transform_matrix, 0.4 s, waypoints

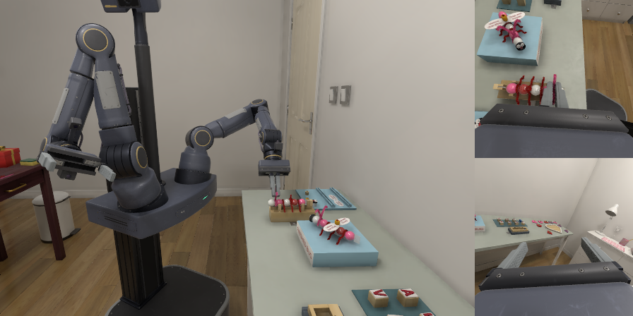R 174 -395 277, 95 -31 -7, -25 -87 42, 110. L 465 80 101, 29 -56 -77, -89 -46 0, 5. Base. Camera 710 -710 442, -43 86 -25, 89 45 0
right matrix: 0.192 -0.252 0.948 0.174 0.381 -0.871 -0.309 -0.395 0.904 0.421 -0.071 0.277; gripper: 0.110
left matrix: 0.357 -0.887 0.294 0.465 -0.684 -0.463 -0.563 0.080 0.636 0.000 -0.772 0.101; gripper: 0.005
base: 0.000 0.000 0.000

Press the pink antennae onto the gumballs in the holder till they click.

right matrix: 0.191 -0.253 0.948 0.173 0.381 -0.871 -0.309 -0.395 0.904 0.421 -0.070 0.277
left matrix: 0.358 -0.886 0.294 0.464 -0.687 -0.463 -0.560 0.081 0.632 -0.002 -0.775 0.089; gripper: 0.000
